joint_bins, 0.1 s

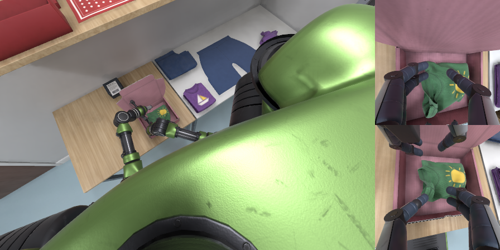R joints -41 -13 109 3 -59 114, 429 -7 903, 56 -23 -80, 0 -96 28, 34, tips 0 -26 145, 12 25 147, -12 25 147. L joints -14 2 92 53 -67 83, 544 2 904, 37 -26 -89, -8 -97 24, 34, tips 0 26 145, 12 -26 146, -12 -25 146. Torso joints 732. Base. Camera 75 -29 1709, 26 -18 -95, -56 -83 0

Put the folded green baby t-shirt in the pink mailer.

128 128 128 128 128 128 69 128 128 128 128 128 128 128 128 128 128 128 128 128 128 129 70 128 128 128 128 128 128 128 128 128 128 128 128 128
